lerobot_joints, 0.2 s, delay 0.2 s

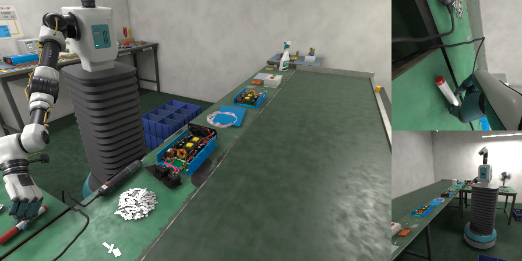R joints 42 30 39 32 -34 -61, 605 -584 17, 21 -53 -82, 93 36 0, 6, tips 16 31 124, 16 59 126, 7 44 66, -10 41 60, -21 40 54. Torso joints 330. Base. Camera 1264 -561 556, -61 63 -48, 72 69 0
{"j1.pos": 41.6, "j2.pos": 29.7, "j3.pos": 39.1, "j4.pos": 32.1, "j5.pos": -34.0, "j6.pos": -61.5, "grip.pos": 6, "thumb_x.pos": 16.1, "thumb_y.pos": 31.1, "thumb_z.pos": 124.5, "index_x.pos": 15.6, "index_y.pos": 59.0, "index_z.pos": 125.7, "middle_x.pos": 6.9, "middle_y.pos": 44.4, "middle_z.pos": 66.4, "ring_x.pos": -9.7, "ring_y.pos": 41.2, "ring_z.pos": 59.6, "little_x.pos": -21.1, "little_y.pos": 40.1, "little_z.pos": 54.2, "t1.pos": 330.1, "forward.pos": 0.0, "left.pos": 0.0, "turn_left.pos": 0.0}

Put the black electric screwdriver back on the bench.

{"j1.pos": 41.0, "j2.pos": 29.8, "j3.pos": 39.9, "j4.pos": 32.0, "j5.pos": -34.2, "j6.pos": -61.0, "grip.pos": 0, "thumb_x.pos": 16.6, "thumb_y.pos": 36.7, "thumb_z.pos": 123.2, "index_x.pos": 16.3, "index_y.pos": 53.7, "index_z.pos": 124.2, "middle_x.pos": 5.9, "middle_y.pos": 44.4, "middle_z.pos": 67.4, "ring_x.pos": -9.8, "ring_y.pos": 41.2, "ring_z.pos": 59.5, "little_x.pos": -20.7, "little_y.pos": 40.1, "little_z.pos": 54.3, "t1.pos": 330.1, "forward.pos": 0.0, "left.pos": 0.0, "turn_left.pos": 0.0}
